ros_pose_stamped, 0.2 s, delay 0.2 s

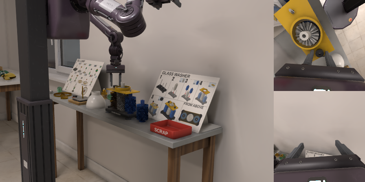R 474 -282 1357, 92 23 -32, 26 -96 5, 110. L 445 126 915, 0 1 -100, -80 60 1, 38. Base. Camera -641 -1403 1221, 62 76 -18, 77 -63 1
right_pose: {position: {x: 0.4742, y: -0.2819, z: 1.3573}, orientation: {x: -0.804, y: -0.121, z: -0.579, w: 0.057}}
right_gripper: {position: 0.1100}
left_pose: {position: {x: 0.4451, y: 0.1255, z: 0.9150}, orientation: {x: 0.450, y: -0.893, z: -0.003, w: 0.000}}
left_gripper: {position: 0.0382}
base: {forward: 0.0000, left: 0.0000, turn_left: 0.000}

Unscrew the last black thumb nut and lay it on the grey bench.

right_pose: {position: {x: 0.4743, y: -0.2816, z: 1.3573}, orientation: {x: -0.804, y: -0.122, z: -0.579, w: 0.056}}
left_pose: {position: {x: 0.4448, y: 0.1257, z: 0.9082}, orientation: {x: 0.450, y: -0.893, z: 0.001, w: -0.001}}
left_gripper: {position: 0.0182}
